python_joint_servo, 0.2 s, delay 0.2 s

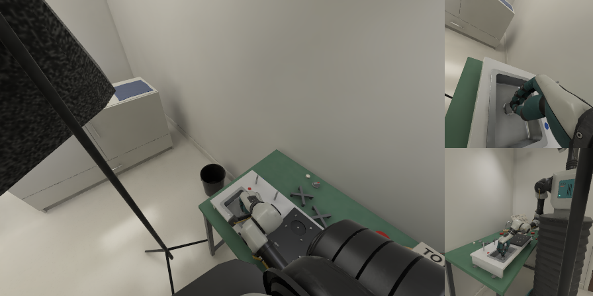R joints -28 10 121 -11 -53 29, 316 -300 874, 11 -4 -99, 95 -30 11, 4, tips 15 37 124, 24 55 125, 5 57 125, -10 43 56, -22 41 51. Torso joints 462. Base. Head -30 44. Camera 59 -45 1568, 62 -36 -69, -50 -87 0
arm.servo_j([-0.485, 0.173, 2.107, -0.187, -0.923, 0.499])
arm.gripper.move(0.004)
arm.move_thumb(0.015, 0.037, 0.124)
arm.move_index(0.024, 0.055, 0.125)
arm.move_middle(0.005, 0.057, 0.125)
arm.move_ring(-0.010, 0.043, 0.056)
arm.move_little(-0.022, 0.041, 0.051)
torso.move(0.462)
base.move(0.000, 0.000, 0.000)
head.move(-0.525, 0.767)

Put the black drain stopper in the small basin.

arm.servo_j([-0.482, 0.177, 2.104, -0.176, -0.935, 0.495])
arm.gripper.move(0.000)
arm.move_thumb(0.016, 0.049, 0.121)
arm.move_index(0.022, 0.049, 0.123)
arm.move_middle(0.005, 0.051, 0.123)
arm.move_little(-0.021, 0.041, 0.051)
head.move(-0.523, 0.767)
